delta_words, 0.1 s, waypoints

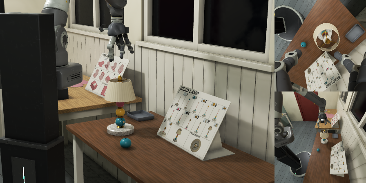R -107 315 2195, 0 100 -1, 41 1 91, 92, tips 0 -65 176, 30 123 159, 0 50 178, -30 123 158. Base. Camera 749, 0 23 97, 100 0 0

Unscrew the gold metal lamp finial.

R right 8 down 24 away 23 cw 31 close 25t500512500i500502499m500485500r500502499 B500500500
